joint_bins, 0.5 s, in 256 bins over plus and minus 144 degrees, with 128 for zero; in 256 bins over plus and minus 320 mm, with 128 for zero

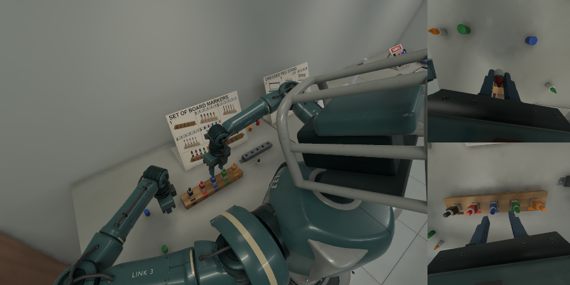R joints 104 5 -109 94 -77 70 -105, 402 48 136, 1 2 -100, 17 -99 -2, 42. L joints 79 70 -89 121 82 -84 139, 375 294 102, 0 0 -100, 100 -4 0, 21. Torso joints 389. Base. Camera -17 331 811, 59 -38 -71, -54 -84 0

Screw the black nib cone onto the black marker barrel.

130 148 124 142 124 127 108 98 133 108 130 124 132 122 140 43 128 128 128 128
